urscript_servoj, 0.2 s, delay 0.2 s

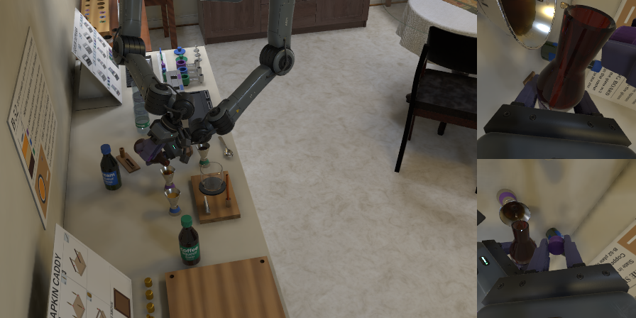R joints 27 3 -45 71 -65 -108 -144, 476 -109 153, 28 -55 -79, 85 -23 47, 31. L joints 8 3 -44 63 -25 6 -90, 402 -158 91, 36 -87 -33, 17 -28 94, 62. Torso joints 756. Base. Camera 1776 506 1251, -76 -18 -62, -22 98 -3
servoj([0.4723, 0.0541, -0.7867, 1.2429, -1.1264, -1.8862, -2.5102]) # right
rq_move(172) # right
servoj([0.1406, 0.0607, -0.7745, 1.0929, -0.4382, 0.1023, -1.5642]) # left
rq_move(88) # left
set_torso([0.756])
set_base([0.000, 0.000, 0.0000])

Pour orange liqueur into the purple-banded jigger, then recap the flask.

servoj([0.4732, 0.0542, -0.7877, 1.2419, -1.1263, -1.8852, -2.5097]) # right
rq_move(201) # right
servoj([0.1279, 0.0537, -0.8036, 1.1064, -0.3416, 0.0006, -1.7089]) # left
rq_move(147) # left
set_base([0.000, 0.000, -0.0001])
